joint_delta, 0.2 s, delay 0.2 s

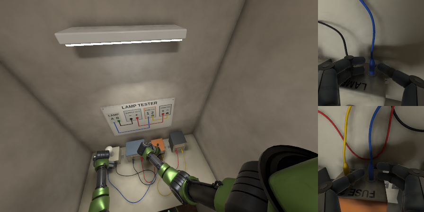R joints -31 15 63 -41 -99 -61, 485 -81 893, 2 -11 -99, -6 99 -11, 25, tips 0 -22 130, 12 20 130, -12 20 130. L joints 9 3 81 -28 -76 -98, 487 307 895, 2 -20 -98, 10 98 -19, 24, tips 0 22 130, 12 -20 130, -12 -20 131. Torso joints 831. Base. Camera 116 -17 1843, 71 -16 -68, -22 -98 0

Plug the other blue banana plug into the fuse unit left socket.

R500499504500497498501t500500500i500501500m500501500 L501499503500499498500t500500500i500500500m500500500 B499500500
